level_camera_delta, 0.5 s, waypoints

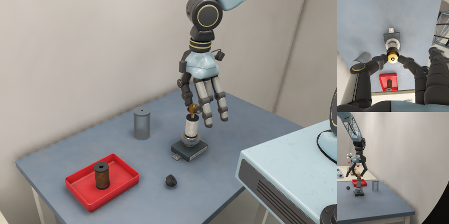R 103 468 801, 1 100 0, 59 -1 -81, 24, tips 0 -25 175, 30 101 174, 0 22 178, -30 99 175. Camera 1453, 3 53 85, 100 -5 0

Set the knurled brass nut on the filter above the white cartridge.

R500512500500500500485t500511496i500500500m500483494r500500500
